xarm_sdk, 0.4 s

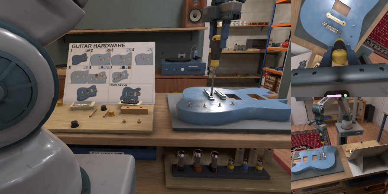R 528 -354 1115, 0 0 -100, -84 -55 0, 31. Camera -96 -152 1134, 95 7 -31, 7 -100 -2
arm.set_servo_cartesian([528.1, -353.9, 1115.4, 179.9, -0.1, -56.8])
arm.set_gripper_position(240)

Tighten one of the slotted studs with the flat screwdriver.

arm.set_servo_cartesian([523.4, -353.6, 1114.2, 179.8, -0.2, -108.2])
arm.set_gripper_position(168)
